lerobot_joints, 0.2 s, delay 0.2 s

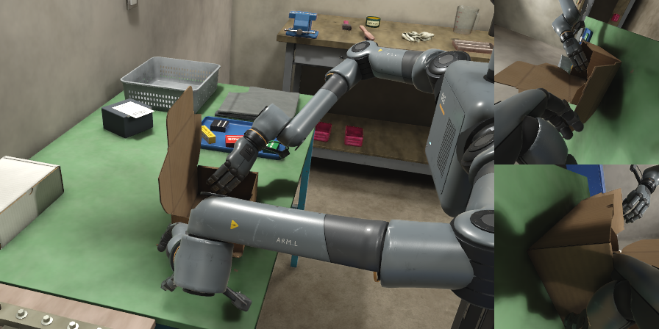R joints 60 65 -85 110 41 -13 -14, 612 -75 886, 64 6 -77, -2 100 7, 6, tips 17 37 123, 25 61 123, 6 59 125, -14 61 120. L joints 45 90 -51 93 149 -47 -108, 600 339 967, 53 -18 -83, -3 97 -23, 45, tips 16 -16 123, 26 -77 125, 6 -78 125, -15 -78 121. Torso joints 643. Base. Camera 381 963 1548, 14 -86 -49, -98 -18 5
{"right_j1.pos": 60.3, "right_j2.pos": 64.6, "right_j3.pos": -84.6, "right_j4.pos": 109.9, "right_j5.pos": 41.2, "right_j6.pos": -13.2, "right_j7.pos": -14.1, "right_grip.pos": 7, "right_thumb_x.pos": 16.5, "right_thumb_y.pos": 36.6, "right_thumb_z.pos": 122.8, "right_index_x.pos": 24.8, "right_index_y.pos": 60.5, "right_index_z.pos": 122.7, "right_middle_x.pos": 5.6, "right_middle_y.pos": 58.7, "right_middle_z.pos": 125.0, "right_ring_x.pos": -13.9, "right_ring_y.pos": 61.5, "right_ring_z.pos": 120.2, "left_j1.pos": 45.1, "left_j2.pos": 89.7, "left_j3.pos": -51.3, "left_j4.pos": 93.0, "left_j5.pos": 148.9, "left_j6.pos": -47.0, "left_j7.pos": -107.9, "left_grip.pos": 47, "left_thumb_x.pos": 16.4, "left_thumb_y.pos": -15.8, "left_thumb_z.pos": 123.4, "left_index_x.pos": 26.3, "left_index_y.pos": -77.4, "left_index_z.pos": 124.8, "left_middle_x.pos": 5.6, "left_middle_y.pos": -77.8, "left_middle_z.pos": 124.5, "left_ring_x.pos": -15.4, "left_ring_y.pos": -77.8, "left_ring_z.pos": 120.7, "t1.pos": 643.3, "forward.pos": 0.0, "left.pos": 0.0, "turn_left.pos": 0.0}

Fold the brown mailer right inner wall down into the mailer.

{"right_j1.pos": 55.9, "right_j2.pos": 63.6, "right_j3.pos": -81.7, "right_j4.pos": 108.8, "right_j5.pos": 36.1, "right_j6.pos": -12.8, "right_j7.pos": -14.0, "right_grip.pos": 0, "right_thumb_x.pos": 18.3, "right_thumb_y.pos": 47.9, "right_thumb_z.pos": 119.0, "right_index_x.pos": 24.9, "right_index_y.pos": 60.4, "right_index_z.pos": 122.7, "right_middle_x.pos": 5.6, "right_middle_y.pos": 54.3, "right_middle_z.pos": 122.3, "right_ring_x.pos": -14.0, "right_ring_y.pos": 61.3, "right_ring_z.pos": 120.1, "left_j1.pos": 43.6, "left_j2.pos": 88.1, "left_j3.pos": -50.8, "left_j4.pos": 90.9, "left_j5.pos": 149.6, "left_j6.pos": -47.3, "left_j7.pos": -110.2, "left_grip.pos": 47, "left_thumb_x.pos": 16.4, "left_thumb_y.pos": -15.9, "left_thumb_z.pos": 123.4, "left_index_x.pos": 26.0, "left_index_y.pos": -77.6, "left_index_z.pos": 124.8, "left_middle_x.pos": 5.6, "left_middle_y.pos": -77.9, "left_middle_z.pos": 124.5, "left_ring_x.pos": -15.6, "left_ring_y.pos": -77.8, "left_ring_z.pos": 120.5, "t1.pos": 642.6, "forward.pos": 0.0, "left.pos": 0.0, "turn_left.pos": 0.0}
